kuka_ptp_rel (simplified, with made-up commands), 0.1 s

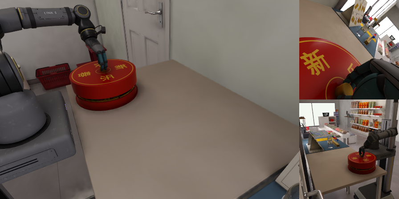R joints -104 72 -87 97 33 89 96, 354 213 969, 0 -5 -100, 8 -100 5, 18, tips 12 25 104, 18 55 105, 3 55 105. Torso joints 567. Base. Camera 215 -508 1254, 36 76 -54, 89 -46 -5

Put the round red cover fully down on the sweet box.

GRIP(2.5)
